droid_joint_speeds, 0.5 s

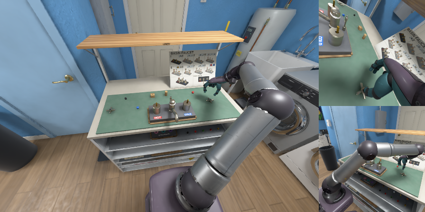R joints 57 46 31 56 16 76 -83, 569 -296 103, 0 1 -100, 71 71 1, 52, tips 15 13 124, 24 80 125, 6 80 125, -10 40 66, -21 39 59. Torso joints 552. Base. Head -7 46. Camera 22 141 580, 69 -9 -72, -13 -99 0

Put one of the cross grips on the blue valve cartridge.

[0.02, 0.11, -0.03, 0.00, -0.01, -0.09, -0.05, 0.46, 0.000, 0.000, 0.000, 0.000, 0.000, 0.000, 0.000, 0.000, 0.000, 0.000, 0.000, 0.000, 0.000, 0.000, 0.000, 0.000, 0.000, 0.000, 0.000, 0.00, 0.00]
